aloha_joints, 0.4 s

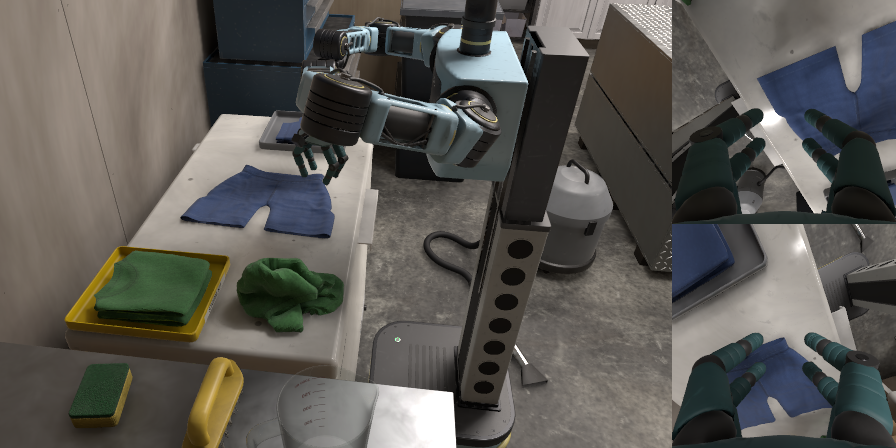R joints 75 50 -70 127 -92 103 100, 369 -149 135, 0 -1 -100, -91 42 0, 42, tips 19 -29 131, 19 29 131, -19 29 131, -19 -29 131. L joints 116 37 -109 123 -74 77 56, 360 88 144, 0 0 -100, 91 -42 0, 42, tips 19 29 131, 19 -29 131, -19 -29 131, -19 29 131. Torso joints 693. Base. Camera 193 1132 764, 10 -80 -59, -99 -13 1
[2.026, 0.642, -1.900, 2.155, -1.291, 1.339, 0.983, 0.37, 0.019, 0.029, 0.131, 0.019, -0.029, 0.131, -0.019, -0.029, 0.131, -0.019, 0.029, 0.131, 1.316, 0.865, -1.221, 2.215, -1.614, 1.799, 1.754, 0.37, 0.019, -0.029, 0.131, 0.019, 0.029, 0.131, -0.019, 0.029, 0.131, -0.019, -0.029, 0.131, 0.693, 0.000, 0.000, 0.000]

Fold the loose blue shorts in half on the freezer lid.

[1.973, 0.678, -2.020, 2.238, -1.434, 1.236, 1.268, 0.37, 0.019, 0.029, 0.131, 0.019, -0.029, 0.132, -0.019, -0.029, 0.132, -0.019, 0.029, 0.132, 1.269, 0.724, -1.313, 2.120, -1.738, 1.734, 1.553, 0.37, 0.019, -0.029, 0.131, 0.019, 0.029, 0.131, -0.019, 0.029, 0.131, -0.019, -0.029, 0.131, 0.693, 0.000, 0.000, 0.000]
